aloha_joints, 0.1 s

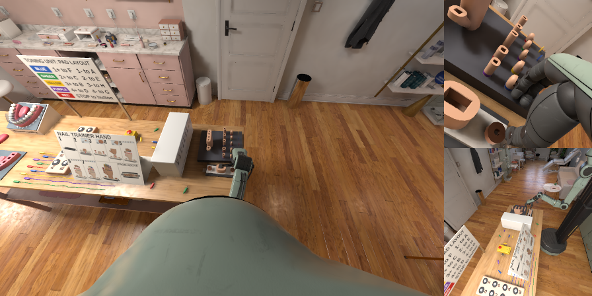R joints 21 -1 108 7 -69 -10, 556 -136 897, 2 0 -100, 98 -18 2, 46, tips 15 28 148, 31 94 151, 9 91 151, -14 48 79. Torso joints 752. Base. Head -6 55. Camera 101 -6 1722, 57 -6 -82, -10 -99 0
[0.365, -0.010, 1.877, 0.120, -1.209, -0.183, 0.40, 0.015, 0.028, 0.148, 0.031, 0.094, 0.151, 0.009, 0.091, 0.151, -0.014, 0.048, 0.079, 0.752, 0.000, 0.000, 0.000, -0.104, 0.960]

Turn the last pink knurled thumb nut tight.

[0.366, -0.009, 1.867, 0.116, -1.219, -0.179, 0.37, 0.020, 0.026, 0.149, 0.031, 0.087, 0.150, 0.008, 0.088, 0.151, -0.014, 0.048, 0.079, 0.752, 0.000, 0.000, 0.000, -0.106, 0.959]
